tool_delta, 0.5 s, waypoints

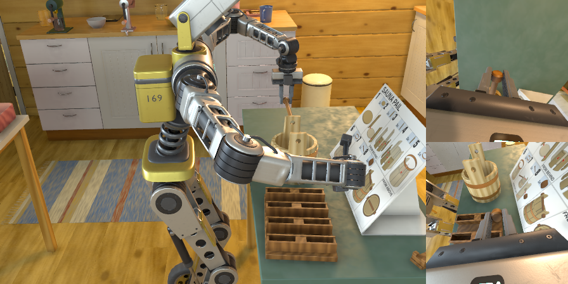R 302 630 971, 3 53 85, 100 -8 1, 24. L 258 622 1481, 0 100 -1, 100 0 -4, 23. Base. Camera 1581, -2 47 88, 100 4 0

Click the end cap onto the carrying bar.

R598446568497564510476 L500500500500500500477 B500500500
